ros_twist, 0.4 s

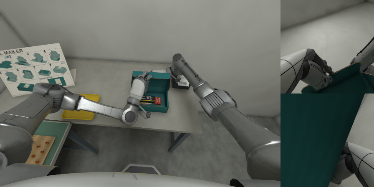R 679 -29 64, -18 42 -89, 10 91 41, 0, tips 17 42 134, 25 52 135, 6 54 135, -11 55 132. L 583 -14 241, 89 -35 -29, -30 3 -95, 0, tips 17 -44 133, 28 -57 136, 6 -57 134, -11 -46 60. Base. Head 3 53. Camera 130 4 709, 59 3 -80, 6 -100 0

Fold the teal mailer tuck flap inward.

right_twist: {linear: {x: 0.000, y: 0.000, z: 0.000}, angular: {x: 0.00, y: 0.00, z: 0.00}}
right_gripper: {position: 0.000}
right_thumb: {thumb_x: 0.000, thumb_y: 0.000, thumb_z: 0.000}
right_index: {index_x: 0.000, index_y: 0.000, index_z: 0.000}
right_middle: {middle_x: 0.000, middle_y: 0.000, middle_z: 0.000}
right_ring: {ring_x: 0.000, ring_y: 0.000, ring_z: 0.000}
left_twist: {linear: {x: -0.008, y: 0.002, z: -0.014}, angular: {x: 0.04, y: -0.01, z: -0.02}}
left_gripper: {position: 0.000}
left_thumb: {thumb_x: -0.006, thumb_y: 0.081, thumb_z: 0.039}
left_index: {index_x: 0.021, index_y: -0.056, index_z: 0.025}
left_middle: {middle_x: 0.003, middle_y: -0.042, middle_z: 0.023}
left_ring: {ring_x: 0.000, ring_y: 0.000, ring_z: 0.000}
cmd_vel: {linear: {x: 0.000, y: 0.000}, angular: {z: 0.000}}
head: {pan: 0.00, tilt: 0.00}
